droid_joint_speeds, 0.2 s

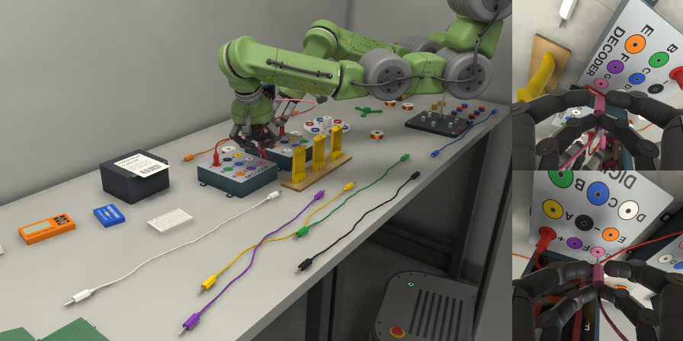R joints -48 13 55 40 130 104 89, 541 200 109, 46 7 -88, -23 97 -4, 12, tips 18 -14 131, 18 14 130, -18 7 144, -18 -7 144. L joints 32 7 71 26 140 153 -74, 511 356 108, 3 -43 -90, 97 23 -8, 12, tips 18 14 131, 18 -14 130, -18 -7 144, -18 7 144. Torso joints 676. Base. Camera 52 1346 560, 39 -81 -43, -90 -43 0

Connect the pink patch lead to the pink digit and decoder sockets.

[0.00, 0.02, -0.02, 0.00, 0.01, -0.01, 0.02, 0.91, 0.000, 0.000, 0.000, 0.000, 0.000, 0.000, 0.000, 0.000, 0.000, 0.000, 0.000, 0.000, 0.00, -0.02, 0.00, 0.02, 0.01, -0.01, 0.01, 0.91, 0.000, 0.000, 0.000, 0.000, 0.000, 0.000, 0.000, 0.000, 0.000, 0.000, 0.000, 0.000, -0.002, 0.000, 0.000, 0.00]
